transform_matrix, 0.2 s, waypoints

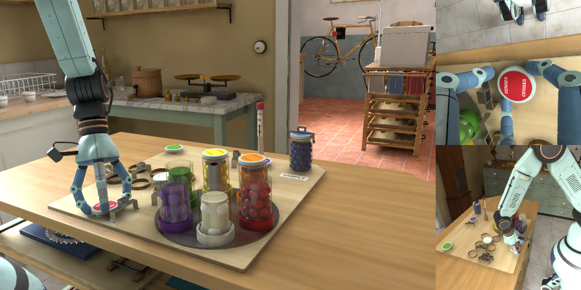R 312 56 32, -24 -30 -92, 59 71 -38, 53, tips 0 -30 144, 33 15 146, -33 15 145. Base. Camera -143 -511 366, 81 51 -30, 52 -85 -4
matrix: -0.770 0.590 -0.242 0.312 0.638 0.711 -0.296 0.056 -0.002 -0.383 -0.924 0.032; gripper: 0.053; thumb: 0.000 -0.030 0.144; index: 0.033 0.015 0.146; middle: -0.033 0.015 0.145
base: 0.000 0.000 0.000

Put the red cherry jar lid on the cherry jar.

matrix: -0.770 0.590 -0.242 0.312 0.638 0.711 -0.296 0.055 -0.003 -0.382 -0.924 0.032; gripper: 0.038; index: 0.022 0.012 0.143; middle: -0.021 0.012 0.143
